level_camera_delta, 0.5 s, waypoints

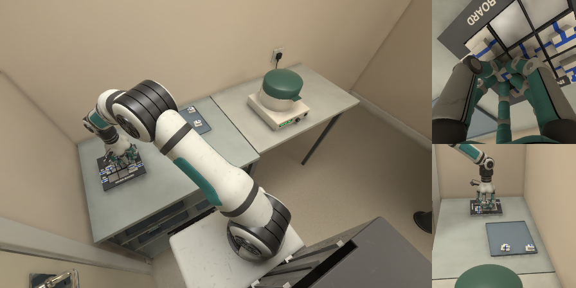R -406 745 472, 6 100 1, -50 2 87, 19, tips 0 -19 147, 16 -6 147, 9 14 146, -10 14 146, -17 -6 147. Base. Camera 790, 0 80 60, 100 0 0

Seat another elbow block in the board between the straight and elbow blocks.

R500503500500500500510t500496500i505499500m503504500r497504500l496499500 B500500500
